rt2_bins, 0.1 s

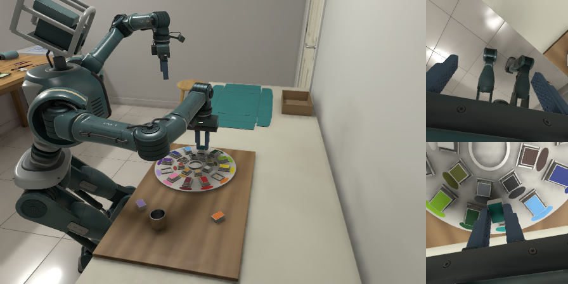R 486 -177 59, -1 -1 -100, -92 40 0, 20. L 391 144 251, 0 0 -100, 0 -100 0, 110. Base. Camera 290 -1117 607, 21 85 -48, 97 -24 1

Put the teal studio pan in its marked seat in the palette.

0 128 133 126 128 128 128 218 128 128 128 128 128 128 0 128 128 128
